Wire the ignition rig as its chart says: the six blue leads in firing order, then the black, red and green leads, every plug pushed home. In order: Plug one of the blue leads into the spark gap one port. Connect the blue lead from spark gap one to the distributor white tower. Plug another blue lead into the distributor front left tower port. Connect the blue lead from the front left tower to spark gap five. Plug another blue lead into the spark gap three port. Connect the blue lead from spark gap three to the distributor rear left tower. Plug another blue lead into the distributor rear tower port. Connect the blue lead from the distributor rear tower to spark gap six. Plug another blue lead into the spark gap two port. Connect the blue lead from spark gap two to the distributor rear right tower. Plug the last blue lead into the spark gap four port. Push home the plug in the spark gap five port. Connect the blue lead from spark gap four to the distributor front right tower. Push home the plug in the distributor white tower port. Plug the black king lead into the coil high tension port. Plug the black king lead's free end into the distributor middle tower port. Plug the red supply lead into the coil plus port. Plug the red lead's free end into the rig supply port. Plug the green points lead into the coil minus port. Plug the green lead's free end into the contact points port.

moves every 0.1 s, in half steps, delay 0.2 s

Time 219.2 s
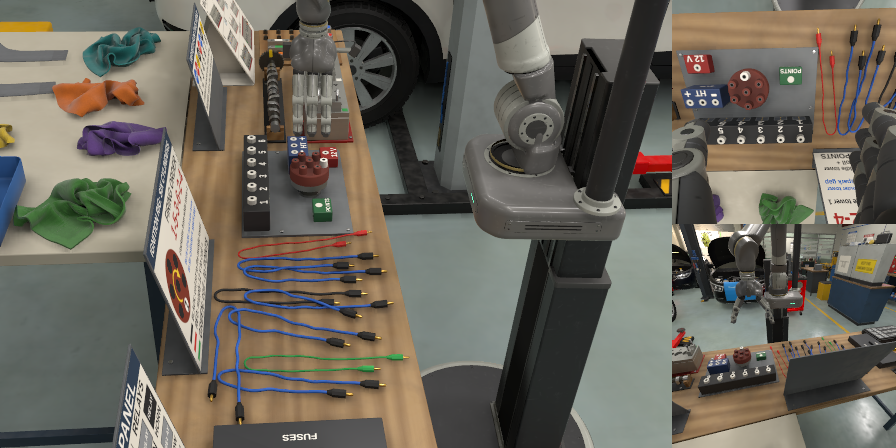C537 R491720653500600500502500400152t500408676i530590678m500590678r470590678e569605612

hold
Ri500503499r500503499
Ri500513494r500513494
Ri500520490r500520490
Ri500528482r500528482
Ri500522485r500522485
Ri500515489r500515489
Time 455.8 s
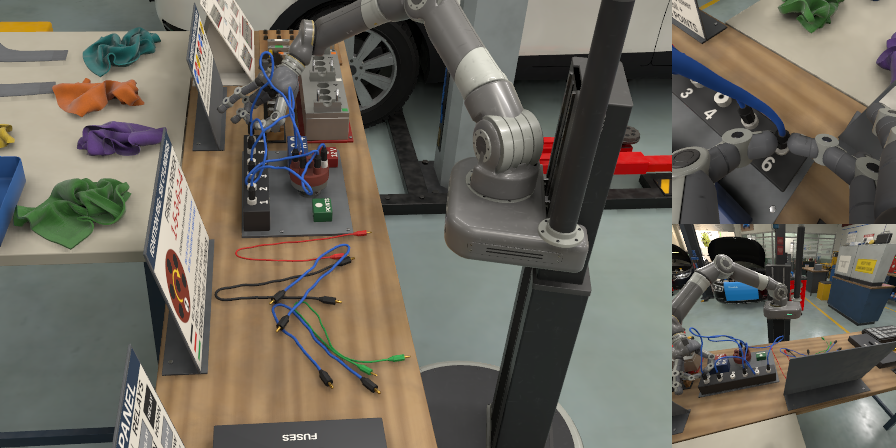C537 R451766709445567449434502575009t500481659i530594677m500514661r470594677e557672691

Rt500512492m500481488
R499504498t500515491m500478485
R499508498t500516490m500476484
R497514499t500517489m500474482
R498516501
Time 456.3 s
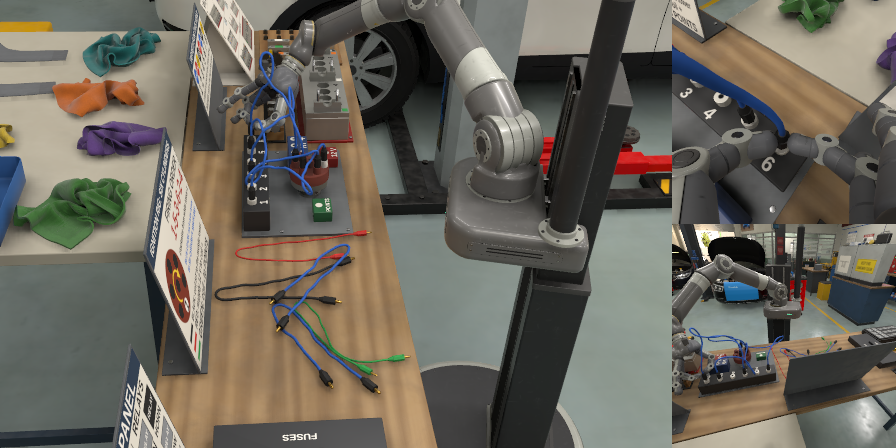C537 R451766709445567449434502575009t500481659i530595676m500514661r470595676e557672691

R498516501
R500518500
R500522500
R500526500
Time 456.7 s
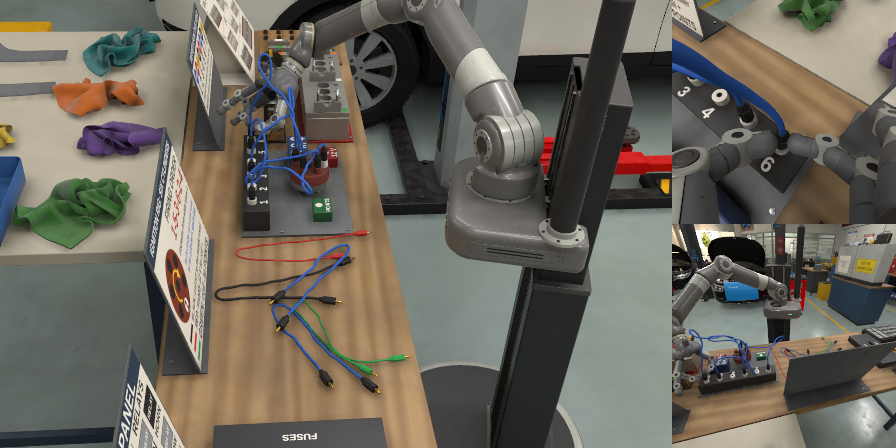C537 R451767709445566449434502575009t500481659i530595676m500514661r470595676e557673692

R498524501
hold
hold
R498516501
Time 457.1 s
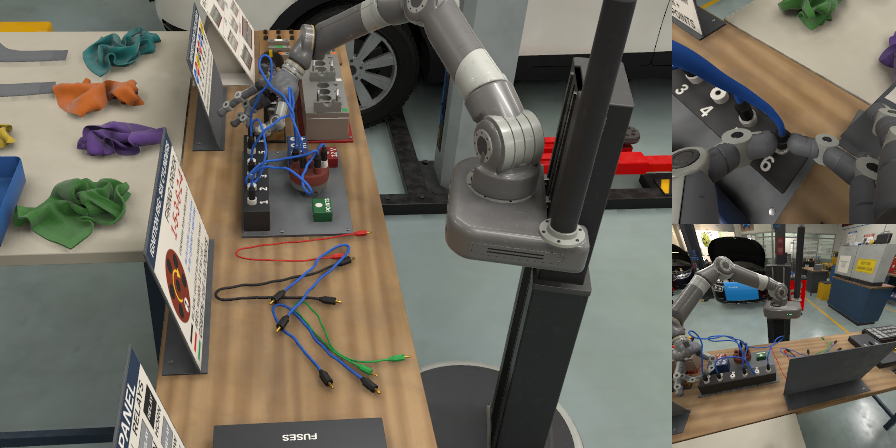C537 R451768709445566449434502575009t500481658i530595676m500514661r470595676e556674692

R498512501
R498506501
R498502501
hold
hold
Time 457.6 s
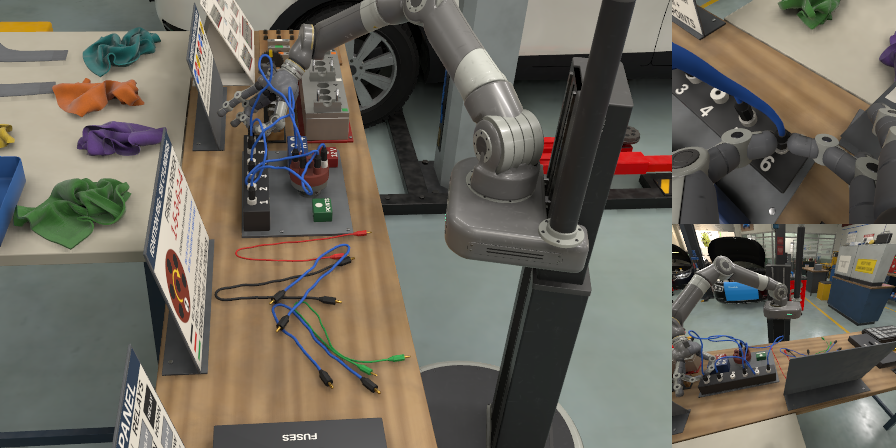C537 R451768709445567449433502575009t500481659i530595676m500513661r470595676e556673692

Rt500509495m500486492
Rt500500499m500499500
Rt500498500m500501500
Rt500497500m500503500
Rt500496500m500505500
R500500500t500492500i500508496m500510500r500508496
Rt500483500i500517491m500516500r500517491
Rt500484501i500519489m500518501r500517490
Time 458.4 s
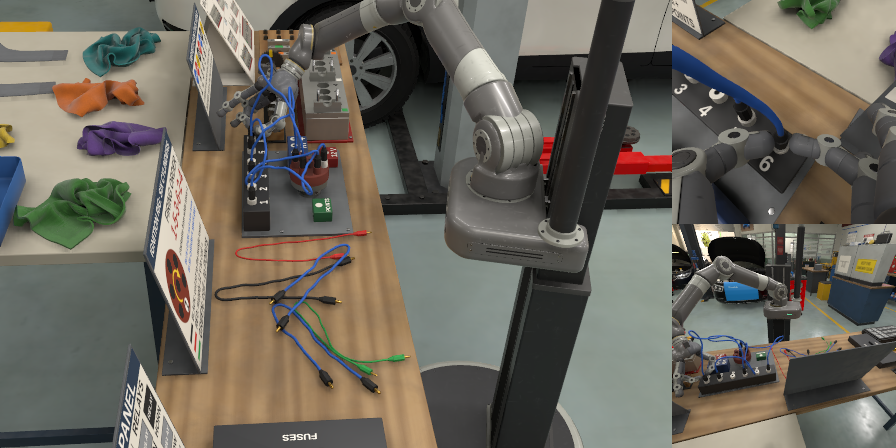C537 R451769709445567449434502575015t500478658i530595676m500516661r470595676e556673692

Rt500489501i500516490r500516489
Ri500510492r500512491
Ri500510492r500512491
Ri500508493r500508493
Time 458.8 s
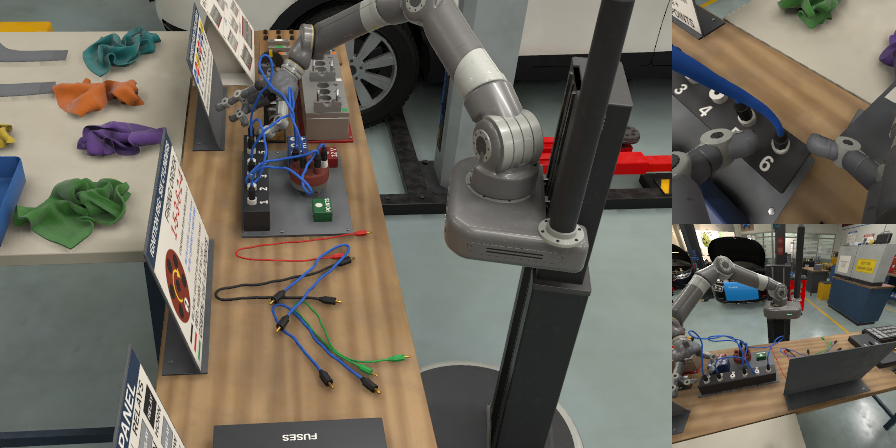C537 R451768709445567449434502575048t500463659i530615665m500534661r470614666e556673692

R502498499r500505496
R503492501t500501500i500502498
R504482505i500504497
R509470509
